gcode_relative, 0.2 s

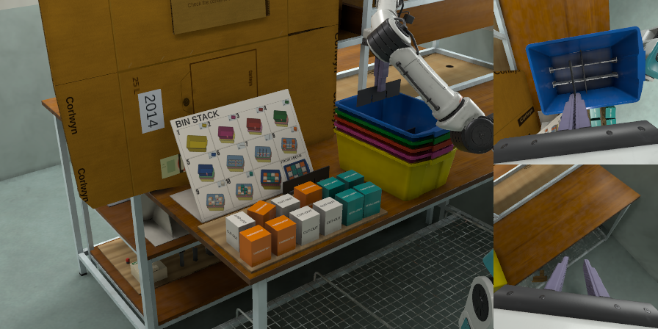R 425 -328 1209, 45 9 -89, -20 -96 -20, 38. L 441 371 1198, -1 1 -100, -85 -52 0, 2. Base. Camera -1343 894 1869, 89 -6 -45, -8 -100 -2

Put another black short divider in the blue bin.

T2 G91 G1 X22.8 Y-22.4 Z-25.1 A0.0 B0.2 C0.3 S1.8
